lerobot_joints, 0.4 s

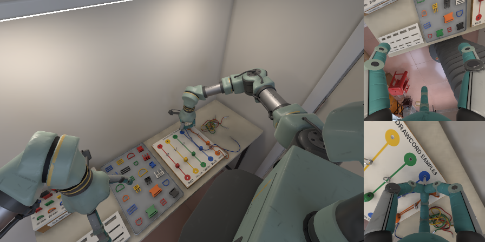R joints 84 53 -107 87 -112 71 -85, 539 -349 814, 11 9 -99, 17 -98 -7, 0, tips 0 -8 134, 6 5 134, -6 4 133. L joints 111 42 -93 120 -108 111 -48, 405 171 1070, 0 0 -100, 0 -100 0, 142, tips 0 82 147, 71 -41 147, -71 -41 147. Torso joints 366. Base. Camera 159 149 1537, 43 -54 -73, -78 -62 -1
{"right_j1.pos": 83.7, "right_j2.pos": 53.0, "right_j3.pos": -106.5, "right_j4.pos": 86.6, "right_j5.pos": -111.6, "right_j6.pos": 70.7, "right_j7.pos": -84.9, "right_grip.pos": 0, "right_thumb_x.pos": 0.0, "right_thumb_y.pos": -7.8, "right_thumb_z.pos": 134.1, "right_index_x.pos": 6.2, "right_index_y.pos": 4.5, "right_index_z.pos": 134.2, "right_middle_x.pos": -6.0, "right_middle_y.pos": 4.1, "right_middle_z.pos": 133.5, "left_j1.pos": 110.9, "left_j2.pos": 41.7, "left_j3.pos": -93.4, "left_j4.pos": 120.0, "left_j5.pos": -107.7, "left_j6.pos": 111.5, "left_j7.pos": -48.2, "left_grip.pos": 100, "left_thumb_x.pos": 0.0, "left_thumb_y.pos": 82.0, "left_thumb_z.pos": 146.6, "left_index_x.pos": 71.1, "left_index_y.pos": -41.1, "left_index_z.pos": 146.5, "left_middle_x.pos": -71.1, "left_middle_y.pos": -41.0, "left_middle_z.pos": 146.5, "t1.pos": 365.7, "forward.pos": 0.0, "left.pos": 0.0, "turn_left.pos": 0.0}

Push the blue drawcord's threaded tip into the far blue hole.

{"right_j1.pos": 83.5, "right_j2.pos": 53.0, "right_j3.pos": -106.5, "right_j4.pos": 86.4, "right_j5.pos": -111.6, "right_j6.pos": 70.5, "right_j7.pos": -84.9, "right_grip.pos": 0, "right_thumb_x.pos": 0.0, "right_thumb_y.pos": -2.3, "right_thumb_z.pos": 130.1, "right_index_x.pos": 0.8, "right_index_y.pos": 0.4, "right_index_z.pos": 129.9, "right_middle_x.pos": -0.6, "right_middle_y.pos": 0.2, "right_middle_z.pos": 129.4, "left_j1.pos": 110.9, "left_j2.pos": 41.7, "left_j3.pos": -93.4, "left_j4.pos": 120.0, "left_j5.pos": -107.7, "left_j6.pos": 111.5, "left_j7.pos": -48.3, "left_grip.pos": 100, "left_thumb_x.pos": 0.0, "left_thumb_y.pos": 82.0, "left_thumb_z.pos": 146.6, "left_index_x.pos": 71.1, "left_index_y.pos": -41.1, "left_index_z.pos": 146.5, "left_middle_x.pos": -71.1, "left_middle_y.pos": -41.0, "left_middle_z.pos": 146.5, "t1.pos": 365.7, "forward.pos": 0.0, "left.pos": 0.0, "turn_left.pos": 0.0}
